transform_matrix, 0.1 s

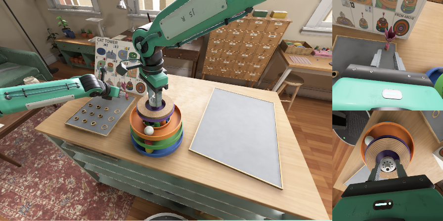R 522 44 226, 0 0 -100, 84 55 0, 44. L 730 255 92, 67 -24 -70, -35 -94 -1, 35. Base. Camera 136 2 559, 70 0 -71, 0 -100 0
right matrix: -0.550 0.835 0.004 0.522 0.835 0.550 0.001 0.044 -0.002 0.004 -1.000 0.226; gripper: 0.044
left matrix: 0.658 -0.348 0.668 0.730 -0.253 -0.937 -0.240 0.255 0.710 -0.011 -0.705 0.092; gripper: 0.035
base: 0.000 0.000 0.000

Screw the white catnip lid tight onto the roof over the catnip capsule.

right matrix: -0.178 0.984 0.003 0.521 0.984 0.178 -0.001 0.044 -0.002 0.003 -1.000 0.223; gripper: 0.040
left matrix: 0.658 -0.348 0.668 0.730 -0.254 -0.937 -0.239 0.255 0.709 -0.012 -0.705 0.092
